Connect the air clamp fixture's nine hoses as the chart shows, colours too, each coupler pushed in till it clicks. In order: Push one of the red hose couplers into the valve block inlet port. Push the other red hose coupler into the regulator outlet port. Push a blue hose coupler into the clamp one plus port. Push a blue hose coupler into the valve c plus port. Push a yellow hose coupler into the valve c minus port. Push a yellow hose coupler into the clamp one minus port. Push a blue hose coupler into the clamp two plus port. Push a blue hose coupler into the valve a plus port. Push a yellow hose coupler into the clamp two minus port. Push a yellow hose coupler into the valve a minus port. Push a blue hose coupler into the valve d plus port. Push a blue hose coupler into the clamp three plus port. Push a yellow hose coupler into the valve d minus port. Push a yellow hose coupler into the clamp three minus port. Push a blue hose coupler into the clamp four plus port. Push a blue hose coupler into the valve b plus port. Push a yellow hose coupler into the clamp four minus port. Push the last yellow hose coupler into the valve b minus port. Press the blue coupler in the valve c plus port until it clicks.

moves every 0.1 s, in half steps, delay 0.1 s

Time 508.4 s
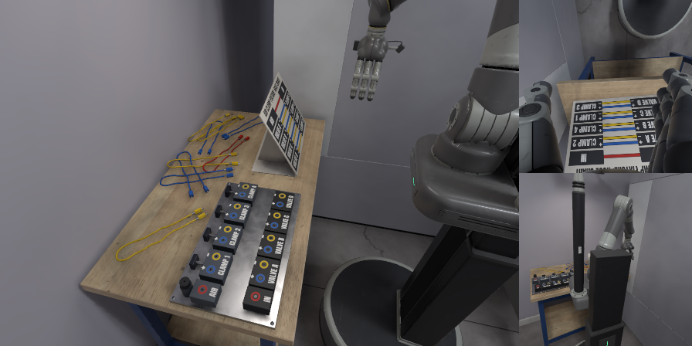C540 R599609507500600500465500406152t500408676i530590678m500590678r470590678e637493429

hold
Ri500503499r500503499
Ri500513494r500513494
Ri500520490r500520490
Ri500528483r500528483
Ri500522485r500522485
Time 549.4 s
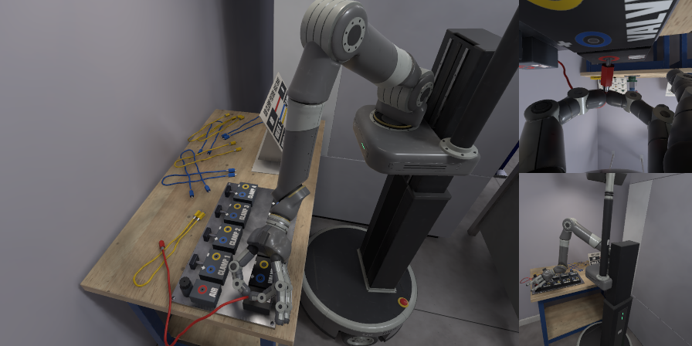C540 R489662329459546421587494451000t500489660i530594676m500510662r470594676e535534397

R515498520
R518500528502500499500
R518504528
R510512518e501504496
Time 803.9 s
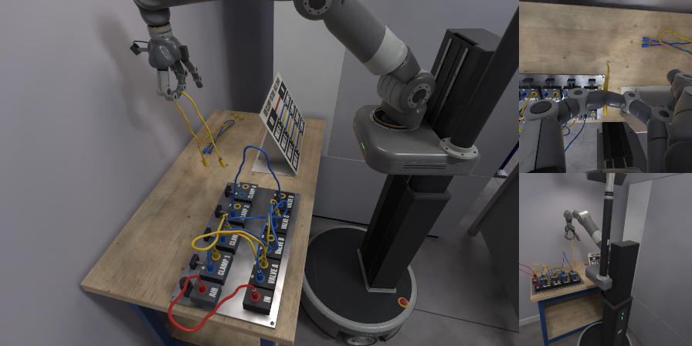C540 R435591452501600507525492596000t500489657i530595676m500507659r470594676e532520431

hold
hold
hold
hold
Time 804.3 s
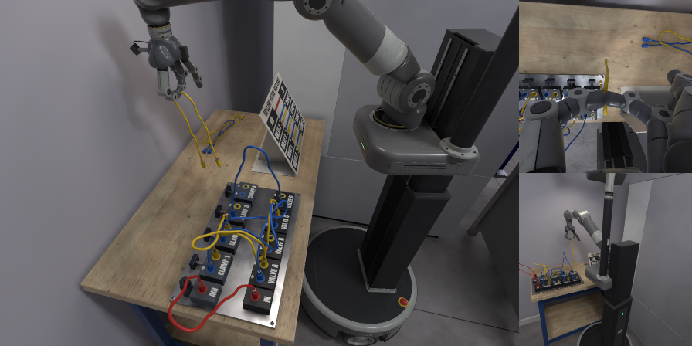C540 R435591452501600507525492596000t500489657i530595676m500507659r470594676e532520431

hold
hold
hold
hold
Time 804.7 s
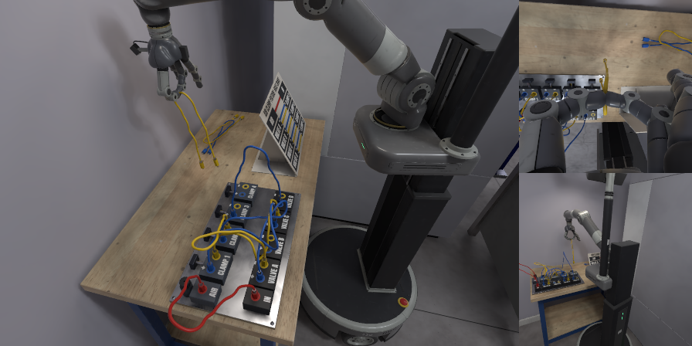C540 R435591452501600507525492596000t500489657i530595676m500507659r470594676e532520431

hold
hold
hold
hold
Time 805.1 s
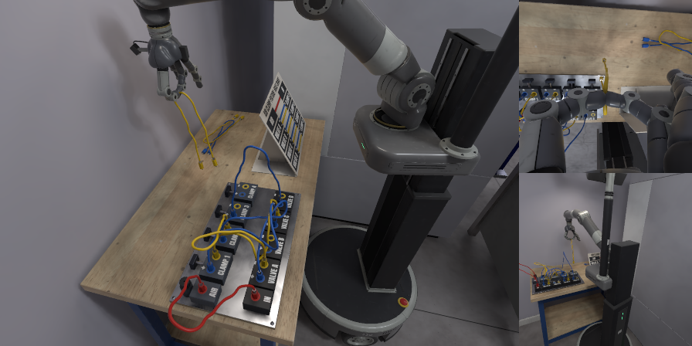C540 R435591452501600507525492596000t500489657i530595676m500507659r470594676e532520431

hold
hold
hold
hold
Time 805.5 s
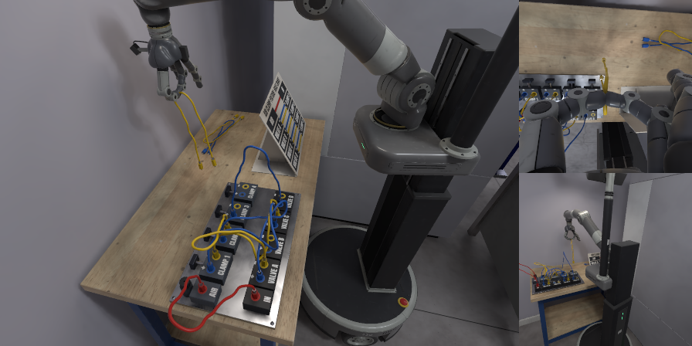C540 R435591452501600507525492596000t500489657i530595676m500507659r470594676e532520431

hold
hold
hold
hold
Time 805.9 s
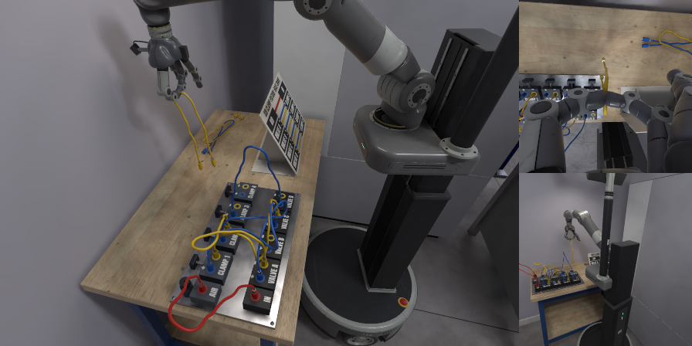C540 R435591452501600507525492596000t500489657i530595676m500507659r470594676e532520431

hold
R501500502
R500502513499500503500
R499506528499500504500
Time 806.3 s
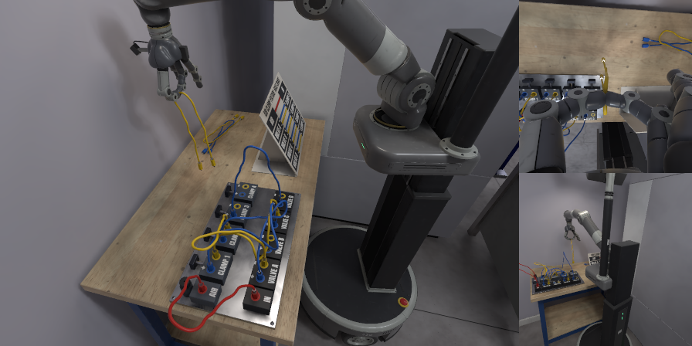C540 R435591452501600507525493596000t500489657i530595676m500507659r470594676e532520431

R499510545502498506500
R498512556503498508500
R496514563501500510500
R497516571504500511500
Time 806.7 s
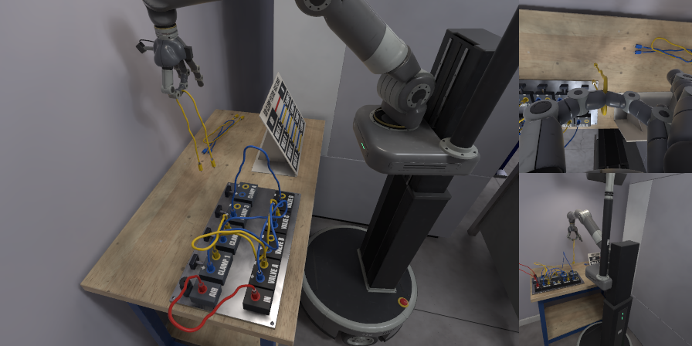C540 R434593463496600508525493597000t500489657i530595676m500507659r470594676e533519433

R498520573504500511500
R496522569504500511500
R496526561503500509500
R498530549503500508500
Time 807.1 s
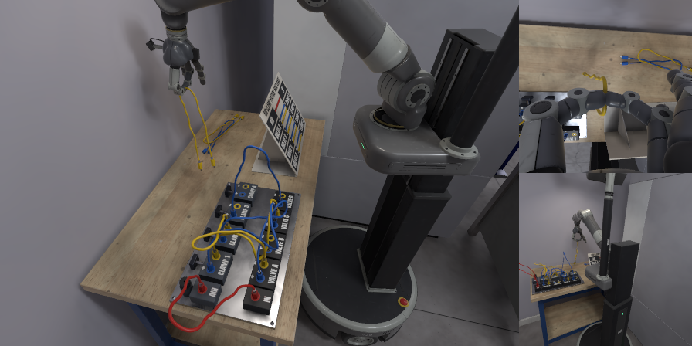C540 R433598478488599510525493597000t500489657i530595676m500507659r470594676e533517437

R498538537502500506500
R498542524
R496546506501500502500
R492544488
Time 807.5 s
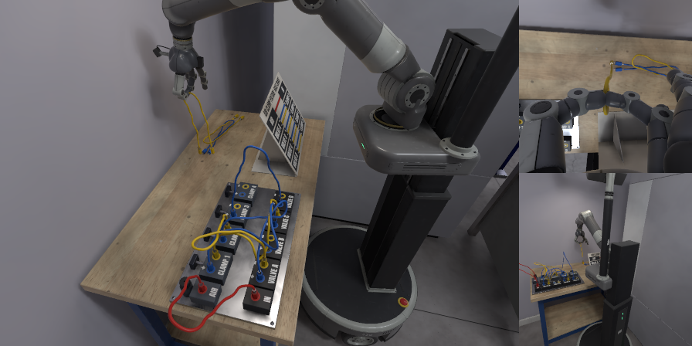C540 R433607486485598511525493597000t500489657i530595676m500507659r470594676e532519439

R488540464
R483536445
R479532427e492512471
R477532415e493514467
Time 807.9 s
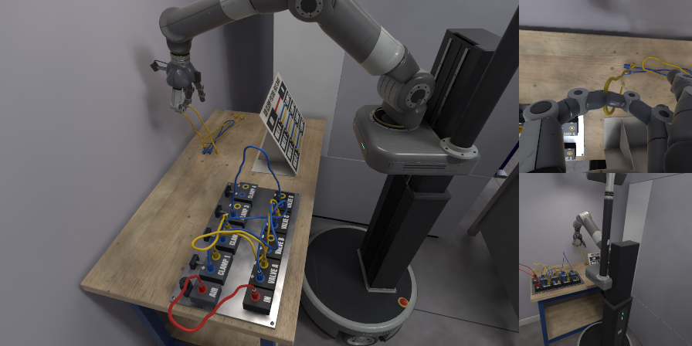C540 R430615479485598511525493597000t500489657i530595676m500507659r470594676e529522435

R478534410
R477536409
R478540410
R477546415
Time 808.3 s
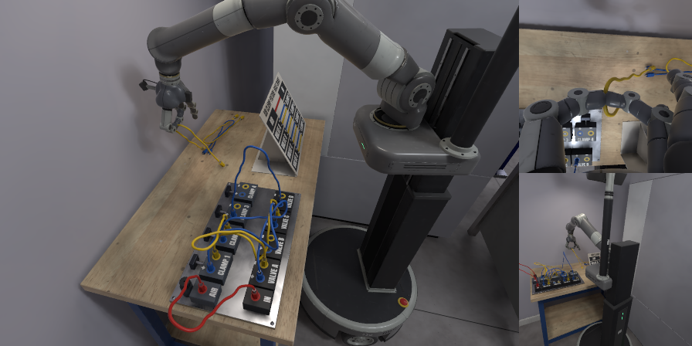C540 R424623457485598511525493596000t500489657i530595676m500507659r470594676e527527427

R478552419
R480556422
R481564426
R483570432
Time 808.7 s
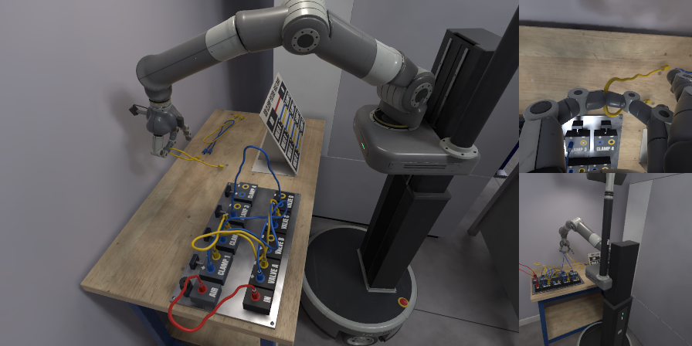C540 R419635439485598511525493596000t500489657i530595676m500507659r470594676e523535419

R485576438
R485578444500500500500
R486582452499500498500
R488586458500500494500
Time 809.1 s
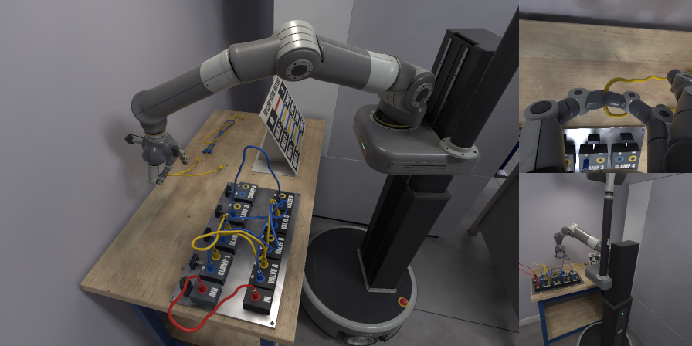C540 R416653425486598512525492596000t500489657i530595676m500507659r470594676e519548413

R490586463501500491500
R490582470501500489500
R492570475499500490500
R493558479499502492500
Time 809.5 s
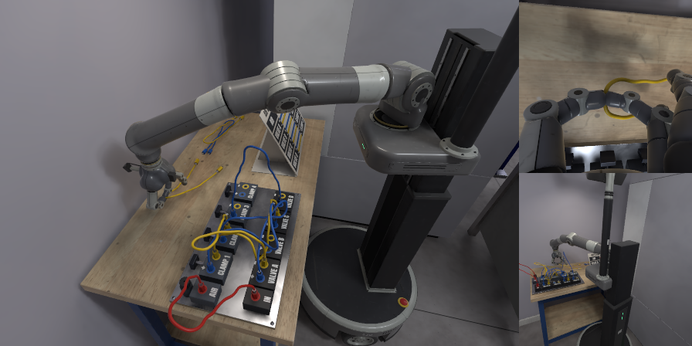C540 R414671418494599513525489596000t500489657i530595676m500507659r470594676e512569413

R495542485501502496500
R495532487501500497500
R497518491
R499512496
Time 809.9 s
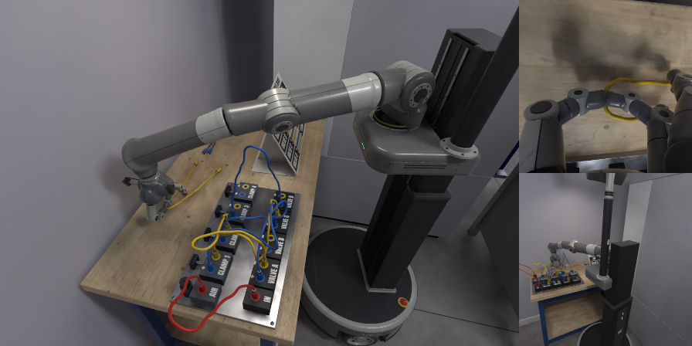C540 R413680414498599514525487596000t500489657i530595676m500507659r470594676e510588419

hold
R500502500
R500500500
hold
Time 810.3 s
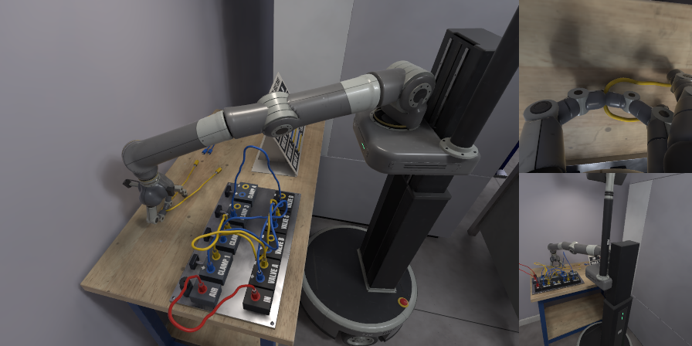C540 R413681414498599513525488596000t500489657i530595676m500507659r470594676e510592421

hold
hold
Rt500515490i500501500m500476482r500502499
Rt500507494i500512494m500486490r500512494
Rt500496499i500520489m500502498r500520489
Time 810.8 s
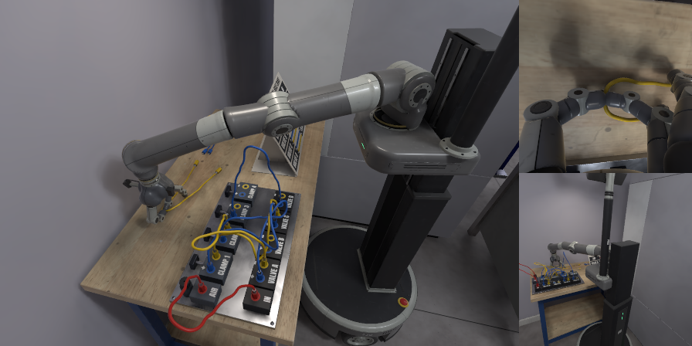C540 R413681414498599513525488596000t500489657i530596676m500507659r470595676e510591420

Rt500491501m500510500r500523486
Rt500491501i500516489m500511501r500519487
Rt500493501i500513490m500508500r500512490
Rt500497501m500503501
